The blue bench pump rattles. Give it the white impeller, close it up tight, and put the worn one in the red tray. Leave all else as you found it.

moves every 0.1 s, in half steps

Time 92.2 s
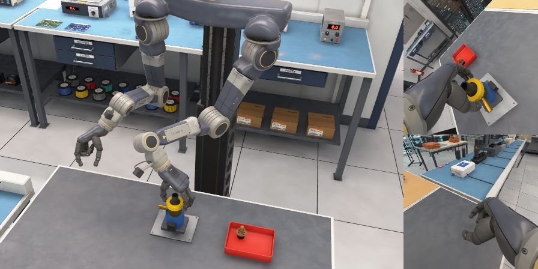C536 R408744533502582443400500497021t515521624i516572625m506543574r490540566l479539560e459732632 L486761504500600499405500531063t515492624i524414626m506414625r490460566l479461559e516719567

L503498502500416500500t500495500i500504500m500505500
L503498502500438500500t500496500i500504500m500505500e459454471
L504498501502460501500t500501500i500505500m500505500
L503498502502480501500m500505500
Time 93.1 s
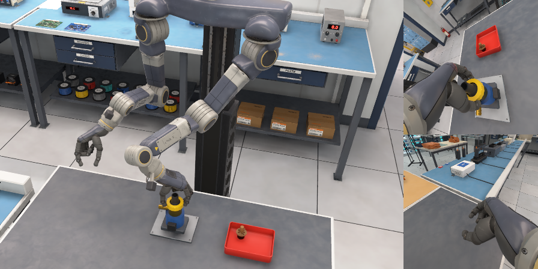C536 R408744533502582443400500497021t515521624i516572625m506543574r490540566l479539560e459732632 L486761504500600500402500480053t515490624i524422626m506421625r490460566l479461559e506709560

L500498500t501481498i499509499m500509498l501500497
Lt501483498i499510499r500500497
Lt502482497i499511498m500510497r500500497l501499497
hold
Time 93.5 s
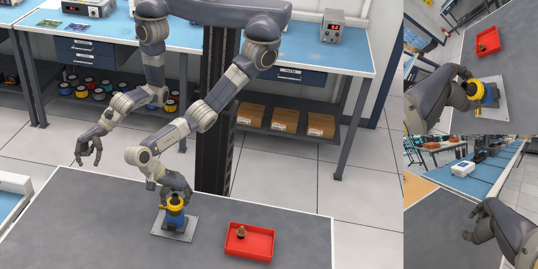C536 R408744533502582443400500497021t515521624i516572625m506543574r490540566l479539560e459732632 L486761504500600501402500480050t514487624i524422626m506422625r490460562l479461556e506709560

Lt502483498r500500497
Lr500500497l500500498
L500496500499508502500e497500508
L500496500499524502500
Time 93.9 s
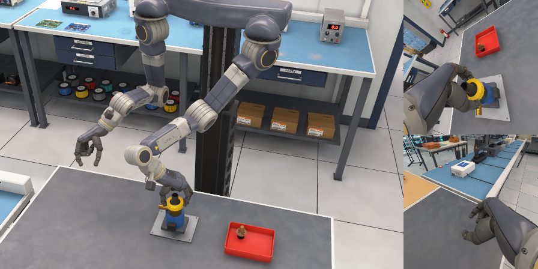C536 R408744533502582443400500497021t515521624i516572625m506543574r490540566l479539560e459732632 L486761504500600501401500484050t515487624i524422625m506423625r491460558l479460553e506709561

L500498500498544499500r499499499l500499499
L500498500498566499500
L500498500500586500500
L500498500499600502500r500499499l500499499
